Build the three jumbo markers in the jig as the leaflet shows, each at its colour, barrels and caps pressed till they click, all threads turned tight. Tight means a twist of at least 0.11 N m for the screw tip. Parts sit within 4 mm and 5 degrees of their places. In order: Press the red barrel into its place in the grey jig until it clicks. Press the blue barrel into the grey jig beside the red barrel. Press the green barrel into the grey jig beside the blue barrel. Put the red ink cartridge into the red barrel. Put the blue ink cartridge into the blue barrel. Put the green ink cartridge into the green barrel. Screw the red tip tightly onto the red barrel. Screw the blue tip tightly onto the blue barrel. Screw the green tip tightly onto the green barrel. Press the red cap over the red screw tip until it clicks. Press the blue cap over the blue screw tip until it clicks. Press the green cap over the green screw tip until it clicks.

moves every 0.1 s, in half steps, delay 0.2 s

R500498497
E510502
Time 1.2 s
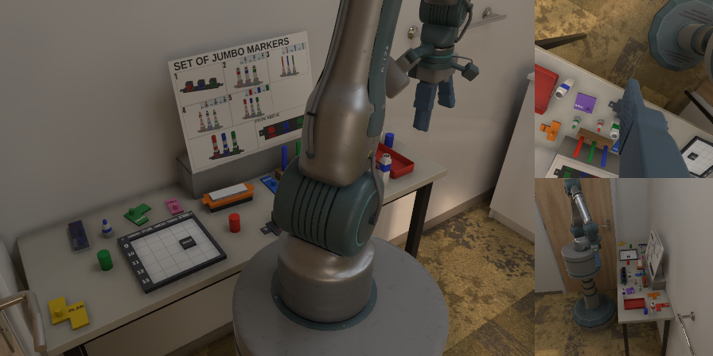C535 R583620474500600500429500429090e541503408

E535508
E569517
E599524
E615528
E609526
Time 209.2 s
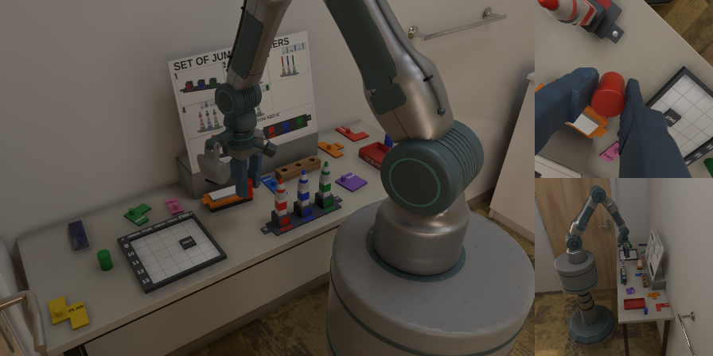C535 R488662475499600500451499413027e524516444

R563448506501434497500
R564448505501436498500
R559454504500438500500
R548480504500450500500
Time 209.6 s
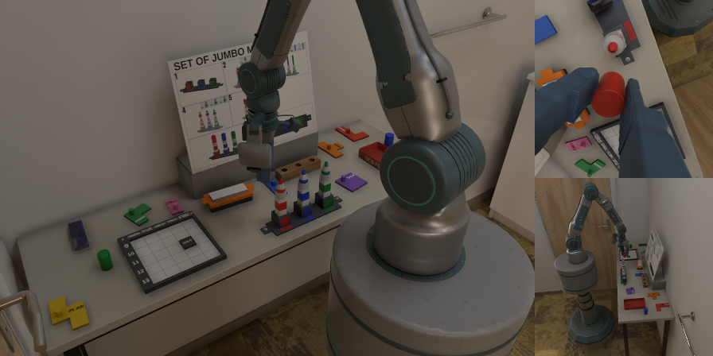C535 R501652477499600500496500400027e536508439

R534506504500466498500
R518520501500482498500
R506518499
hold
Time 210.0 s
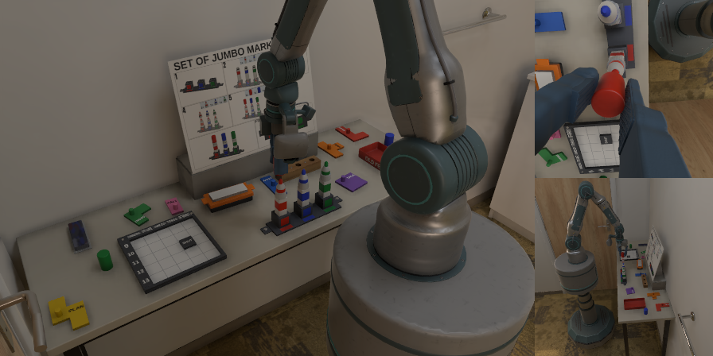C535 R508652478500600499522499402027e540507439

hold
R500498498
hold
hold
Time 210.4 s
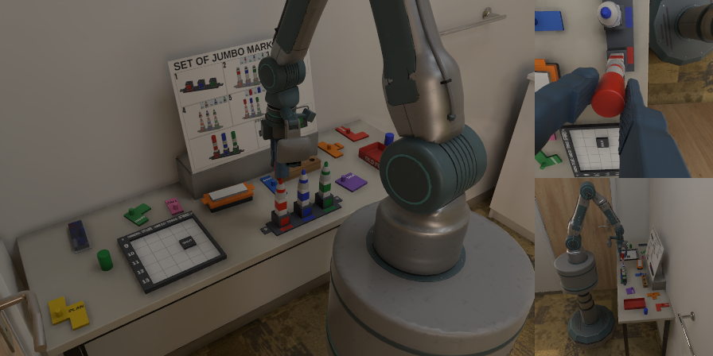C535 R508653477500600499522500403027e540508440

hold
hold
R502502498500500498500
R503506497
R501510496
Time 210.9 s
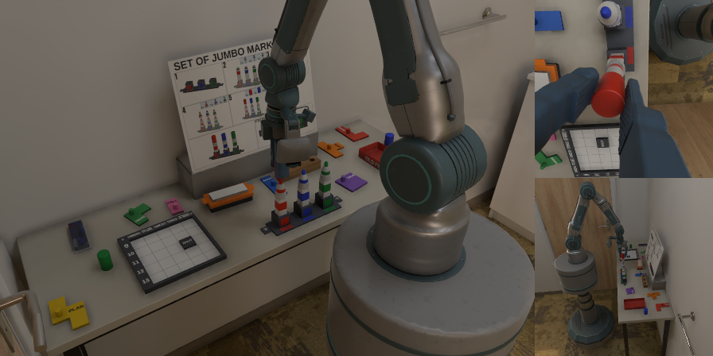C535 R508653478500600499522499403027e539508440

R501510496
R502510498
R502510498
R500510500
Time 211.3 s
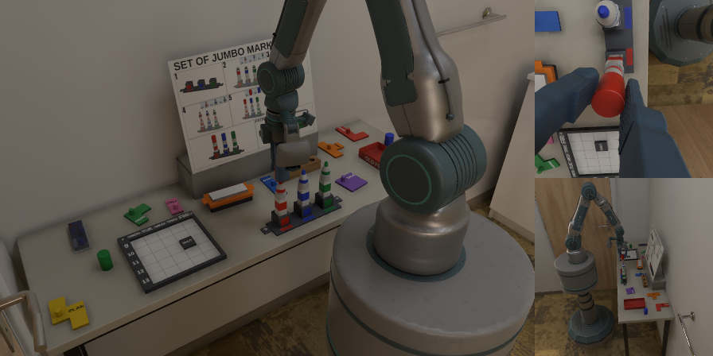C535 R508656477501600499522499403027e538509441

R500510498
R500510498
R502510498
R500510498
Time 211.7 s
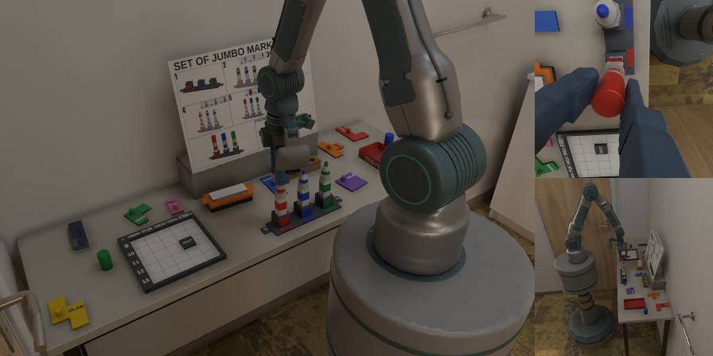C535 R508658477501600499522499403027e536510443

R500510498
R500510498
R502510498
R502510498
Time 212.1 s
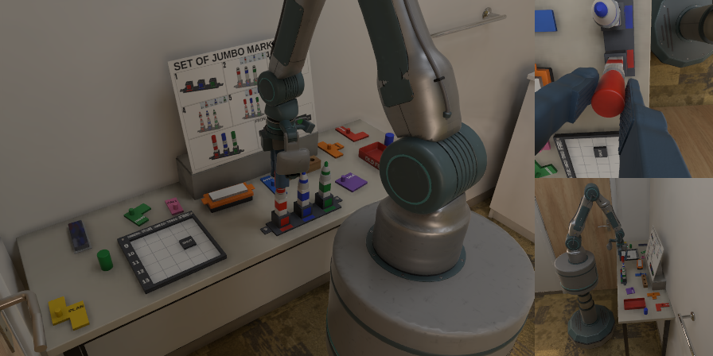C535 R508661477501600499522499403027e535511445

R500510498502500500500
R500510498
R500510498
R502510498
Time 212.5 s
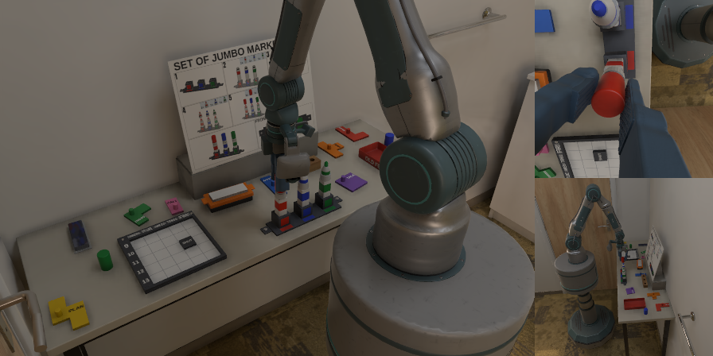C535 R508663477501600500522500403027e533513447

R502508498
R502510498
R502514498
R500516498
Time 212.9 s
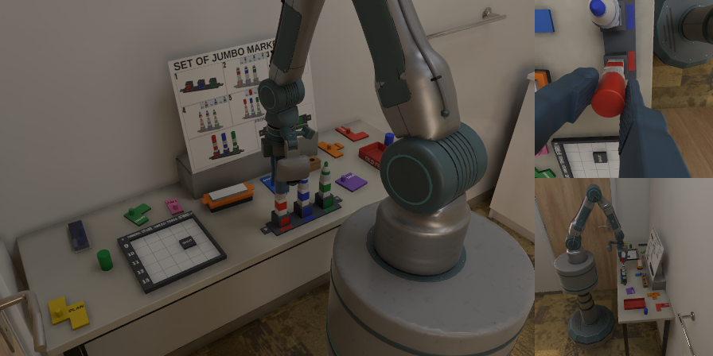C535 R508664477500600501522501403027e533513447

R500516498
R502520498
R500498498
hold
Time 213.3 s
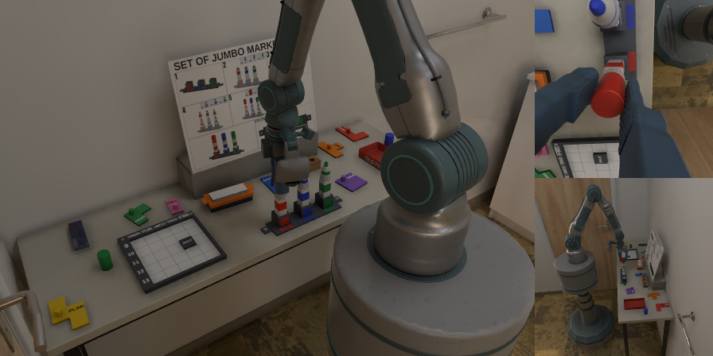C535 R508665477500600501522501402028e532514448

hold
R502494498
hold
hold
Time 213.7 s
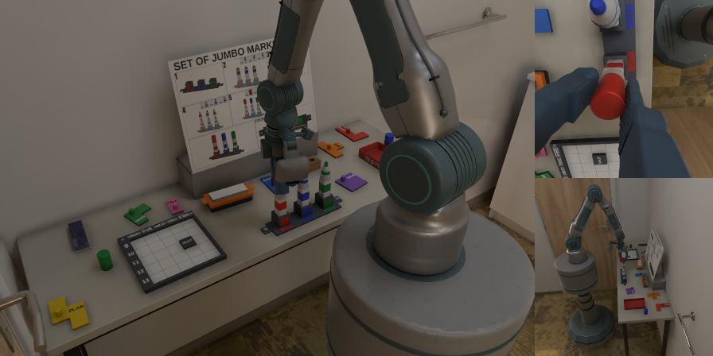C535 R508665477501600500522500403027e532514448

hold
R502492498
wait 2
R500492498
R500490498
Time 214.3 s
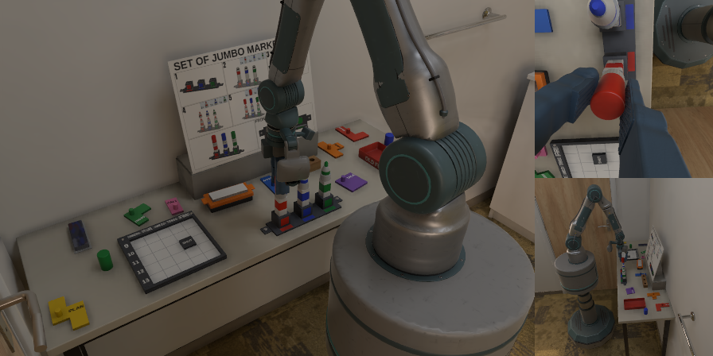C535 R508665478500600500522500403027e533514448

R501488496
R501492496
R500498498
R500502498
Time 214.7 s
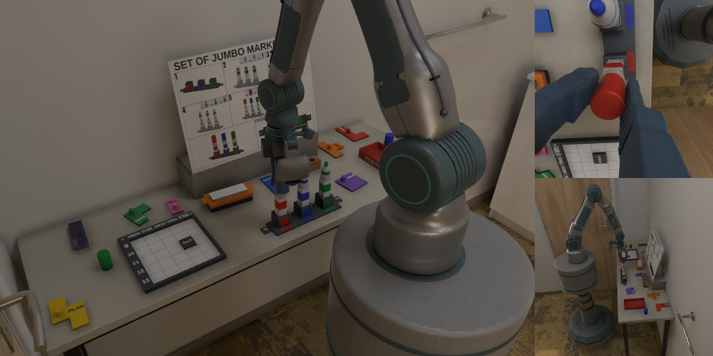C535 R508664477500600500522500403027e533513447

R502506498
R502508498
R502510498
R500512498
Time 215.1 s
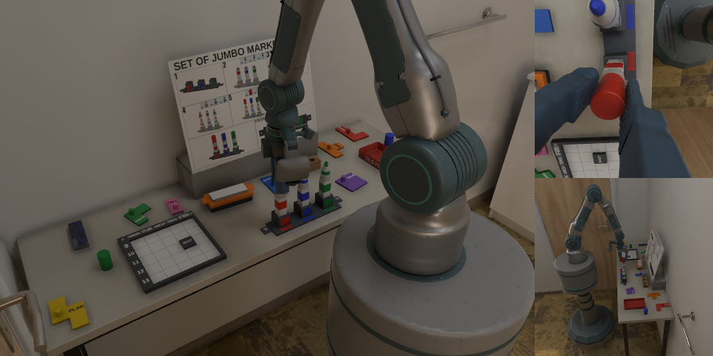C535 R508665477500600501522500403027e533513448

R500512498
R501514496
R503516497
R503518497
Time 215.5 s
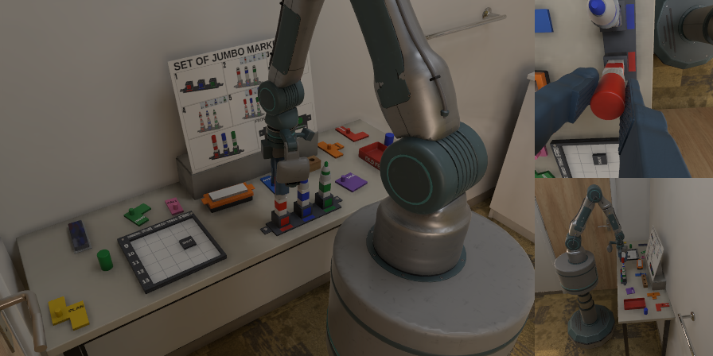C535 R508665477500600501522501403027e532514448

hold
hold
hold
R500498498500500500500
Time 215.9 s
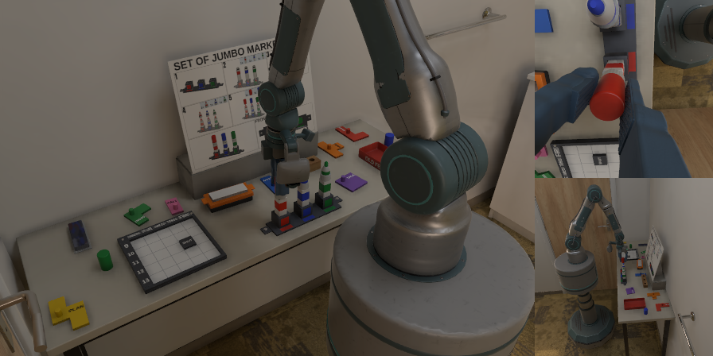C535 R508665477500600501522501403027e532514448

hold
hold
hold
R502500498500500500511
R502506498
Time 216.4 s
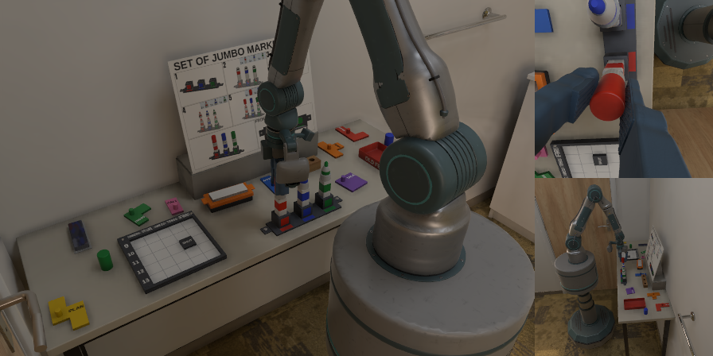C535 R508665477500600501522501403027e532514448

R503514497
R503514497498500500500
hold
hold
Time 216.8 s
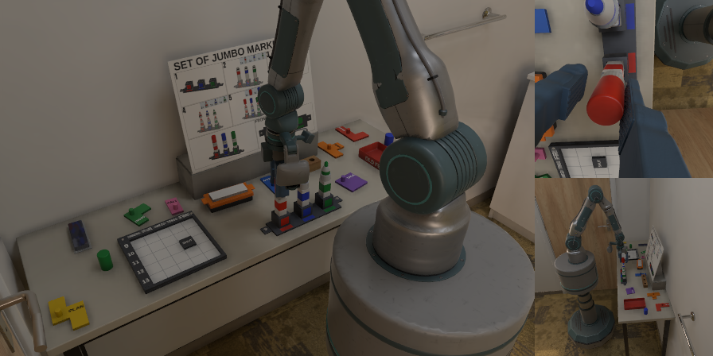C535 R508668477501600500522500403038e531515450

hold
hold
R501490496
R501478494
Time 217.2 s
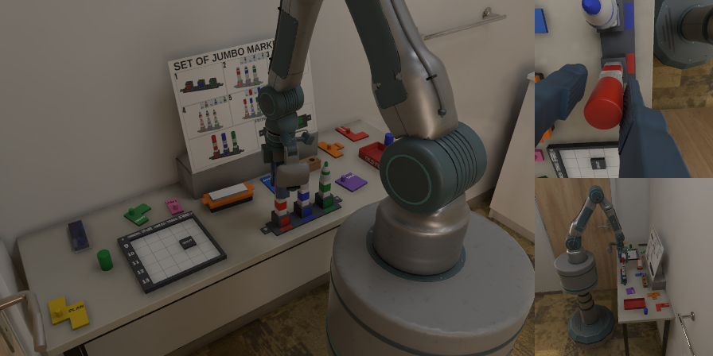C535 R508668477501600500522500402038e531515450

R501454494
R502432498
R512414511500498500500
R525412526500496500503
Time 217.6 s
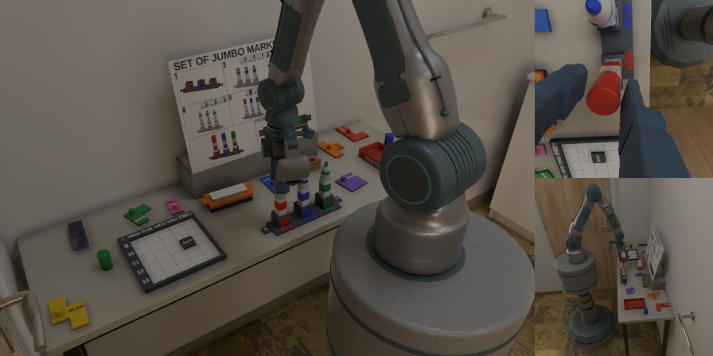C535 R508660477501600500522500402038e536511444

R548442550500494500503
R568478570500494500503
R579508582500492500500
R579518585501492498500
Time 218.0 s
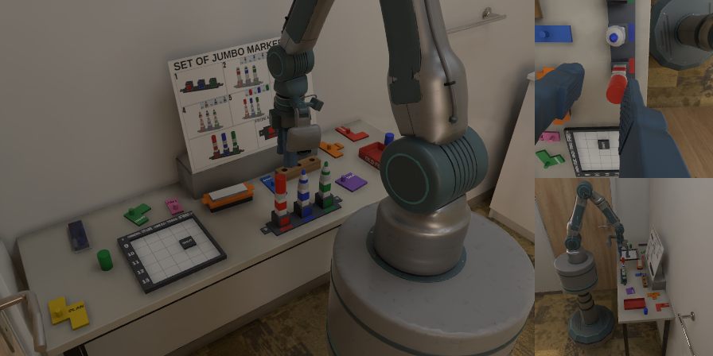C535 R517648485500600500526500403041e546506440

R579522582501492498500
R578522581502492499500
R580524581503492499500
R581524581503490499500
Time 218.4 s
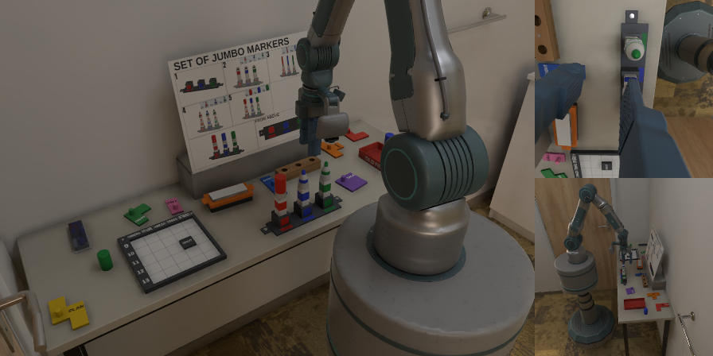C535 R532652502500600499531499405041e551510451

R580524582501490498500
R579524582503492499500
R578524581503492499500
R578522580503492499500
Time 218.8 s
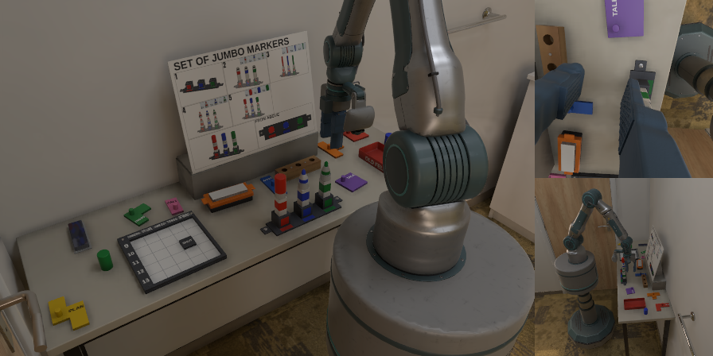C535 R547657519499600499537499407041e558516464

R579522580501492498500
R579524580501492498500
R578524581503492499500
R577522580504492497500
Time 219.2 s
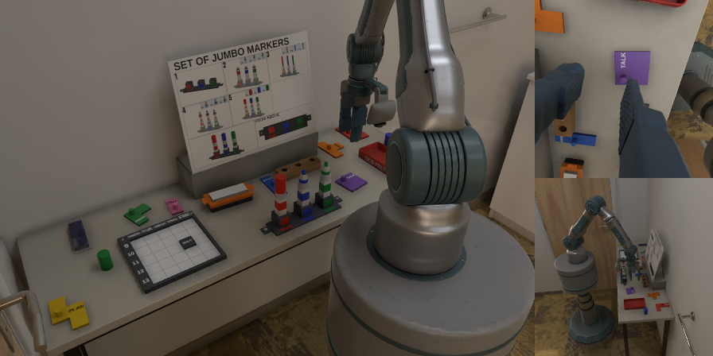C535 R563662536499600499543499410041e566525475

R579522580504492497500
R578522581503490499500
R577524581502490501500
R577522580503492499500
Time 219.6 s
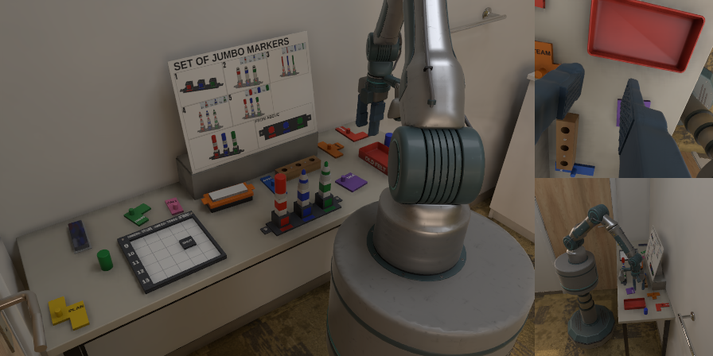C535 R578666553500600500548500412041e574536485

R577522578501492498500
R572524575501492498500
R556536557503494499500
R536544537503496499500
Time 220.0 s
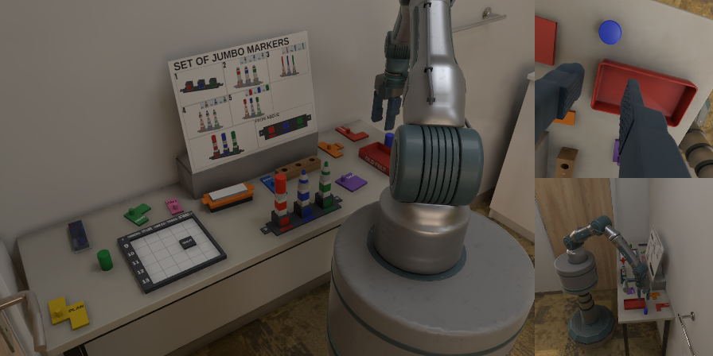C535 R593671569500600499553499415041e582551494

R516536515
R505522503
R501508498
R499502497
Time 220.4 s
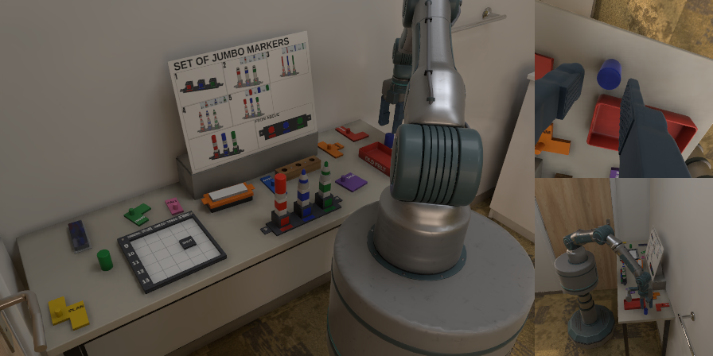C535 R598679575500600499555500416041e585560497

hold
hold
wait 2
R498496496
hold
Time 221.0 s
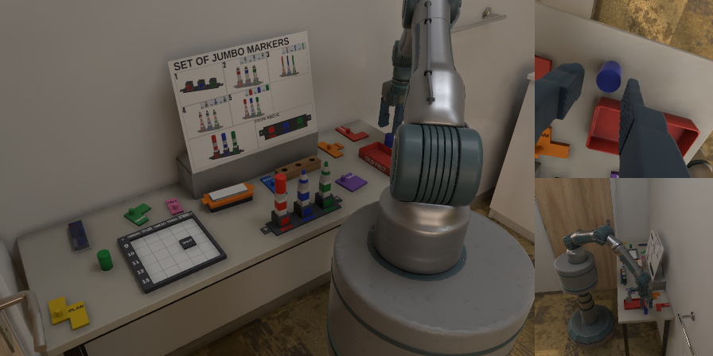C535 R598679575500600500555500416041e585560498

hold
hold
R502510497
R502524497
R501542498
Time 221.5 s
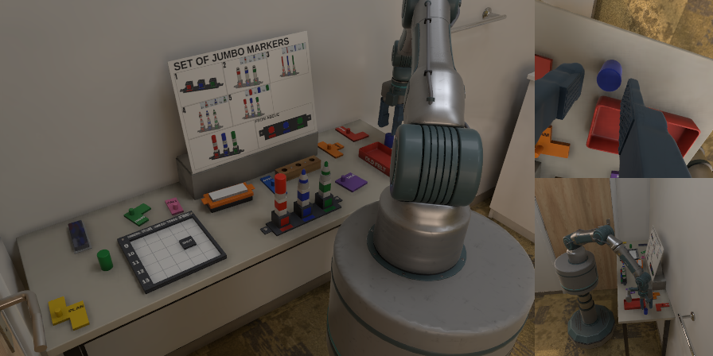C535 R598680574500600500555500416041e585560498

R497550501
R497542501
R497524501
R498508499
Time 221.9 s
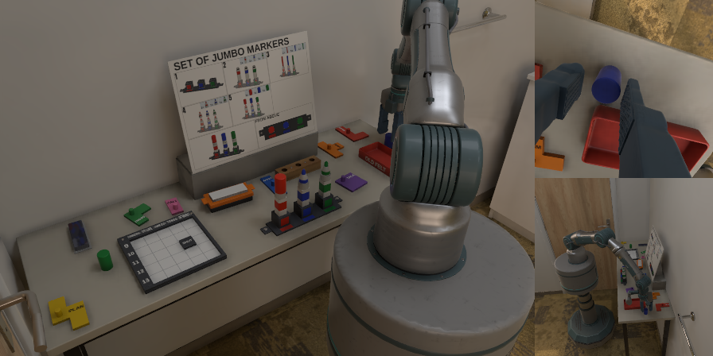C535 R598688575500600500555500416041e585567500

hold
hold
R501496498500500500475
hold
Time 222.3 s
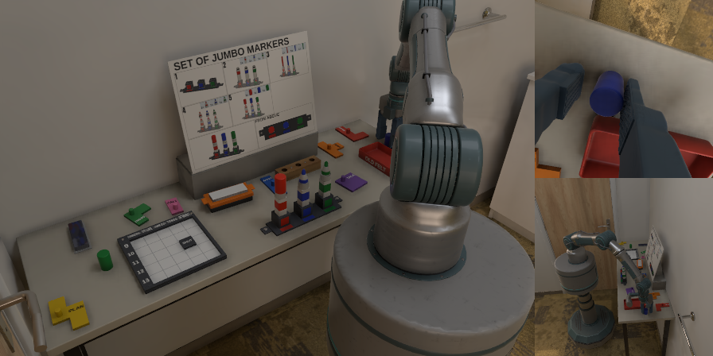C535 R598691575500600500555500416041e585568501

hold
hold
hold
hold
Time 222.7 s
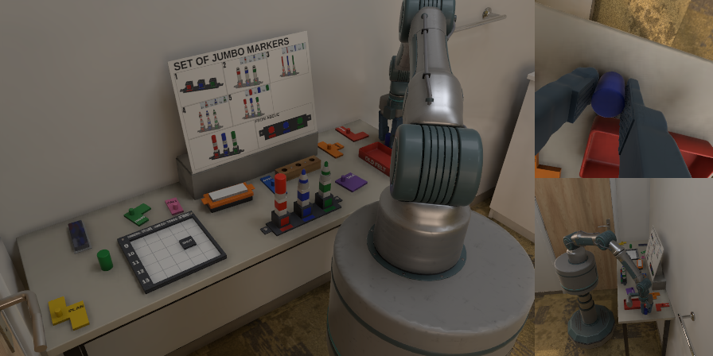C535 R598691575500600500555500416027e585568501

R501484496
R497466493
R488440485
R476426470
R454432446
R437448424
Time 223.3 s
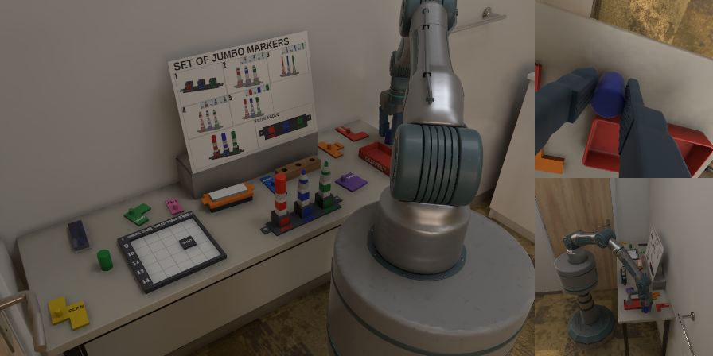C535 R597683574500600500555500416027e584559497

R425460413
R425462411
R423464409
R425464411
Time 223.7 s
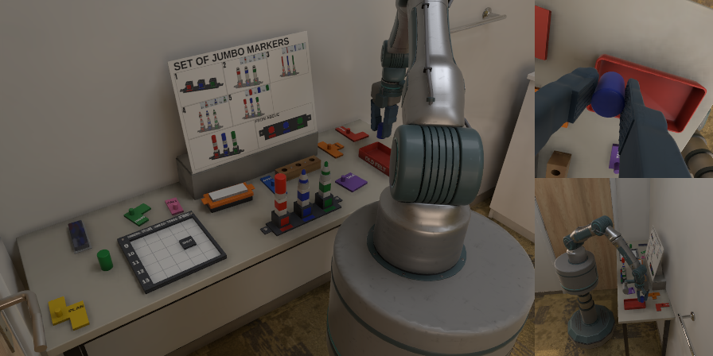C535 R584673559500600501555500416027e576541488

R424464411
R425464411497502501500
R425464411
R424464411
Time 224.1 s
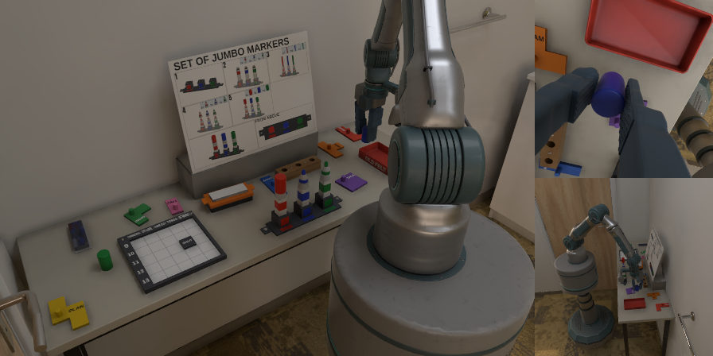C535 R567666539500600500554500416027e567528478

R425464410
R425464410
R425464410
R424464411
